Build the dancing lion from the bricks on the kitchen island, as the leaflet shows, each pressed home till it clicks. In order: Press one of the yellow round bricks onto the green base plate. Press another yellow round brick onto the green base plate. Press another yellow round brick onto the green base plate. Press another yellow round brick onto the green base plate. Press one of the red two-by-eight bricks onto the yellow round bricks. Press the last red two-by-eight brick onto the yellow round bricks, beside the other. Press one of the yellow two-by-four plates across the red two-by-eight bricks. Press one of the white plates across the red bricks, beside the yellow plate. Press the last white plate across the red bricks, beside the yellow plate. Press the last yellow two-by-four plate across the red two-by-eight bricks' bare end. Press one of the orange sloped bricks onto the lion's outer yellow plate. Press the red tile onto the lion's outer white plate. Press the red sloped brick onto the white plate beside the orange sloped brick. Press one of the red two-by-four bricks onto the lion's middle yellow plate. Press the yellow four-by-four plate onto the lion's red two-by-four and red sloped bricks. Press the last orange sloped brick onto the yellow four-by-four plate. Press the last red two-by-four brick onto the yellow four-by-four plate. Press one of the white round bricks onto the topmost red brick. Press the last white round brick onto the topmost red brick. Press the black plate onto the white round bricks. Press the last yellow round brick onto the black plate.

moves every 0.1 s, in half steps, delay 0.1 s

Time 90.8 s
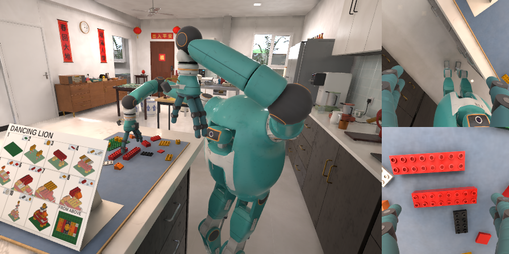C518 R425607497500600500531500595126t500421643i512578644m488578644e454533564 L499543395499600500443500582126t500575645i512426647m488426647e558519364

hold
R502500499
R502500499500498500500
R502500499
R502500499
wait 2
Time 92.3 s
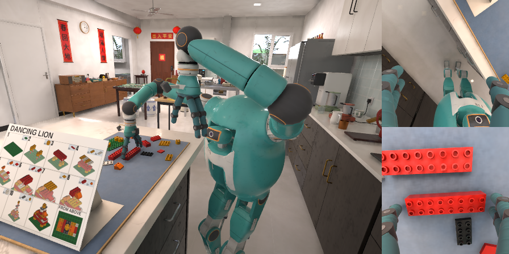C518 R425614497500600500529500596126t500423644i512576645m488576645e452535563 L499543395499600500443500582126t500575645i512426647m488426647e558519364

Ri500496501m500496502
Rt500501501i500494501m500496501
Rt500504500i500494500m500495500
Rt500505500i500495500m500495500
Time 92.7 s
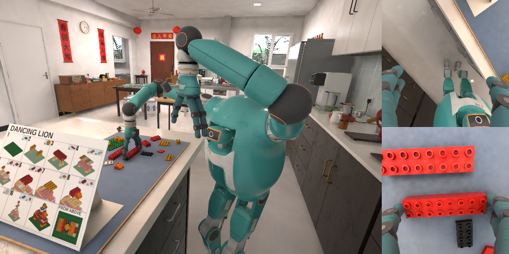C518 R425615497500600500529500596126t500426645i512570647m488572647e452536563 L499543395499600500443500582126t500575645i512426647m488426647e558519364

Rt500501500i500501500m500496500
Rt500506503i500494502m500496502
Rt500520506i500483504m500486504
Rt500534505i500473504m500475505
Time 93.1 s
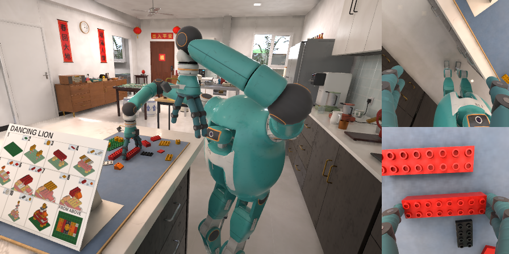C518 R425615497500600500529500596125t500428645i512569646m488570647e452536563 L499543395499600500443500582126t500575645i512426647m488426647e558519364

Rt500538504i500471504m500472504
R500496500i500470504m500472504
R498488501m500471504
R494480505
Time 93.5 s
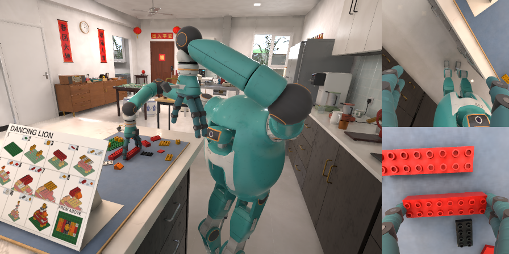C518 R425615497500600500529500596121t500430646i512568647m488569647e452536563 L499543395499600500443500582126t500575645i512426647m488426647e558519364

R488474510500502500500
R476472524500506500500
R461474537500508500500
R445480550500510500500
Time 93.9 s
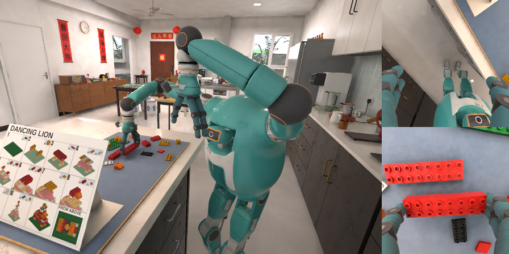C518 R421609501500600500532500595121t500430646i512568647m488569647e454534565 L499543395499600500443500582126t500575645i512426647m488426647e558519364

R435484559502512499500
R427488566502514499500
R427490566500514500500
R430492566501514502500e500500500
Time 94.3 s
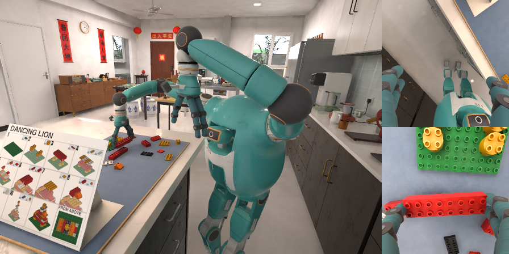C518 R406606514501600500540500591121t500430646i512568647m488569647e455534568 L499543395499600500443500582126t500575645i512426647m488426647e558519364

R433494560501514502500e498498494
R443496550501510502500
R456502538500508500500
R473502526
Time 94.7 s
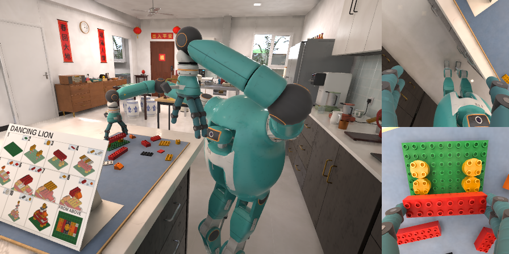C518 R393605526500600500548500588121t500430646i512568647m488569647e455535567 L499543395499600500443500582126t500575645i512426647m488426647e558519364

R486504515501504502500
R494504505501502502500
hold
hold
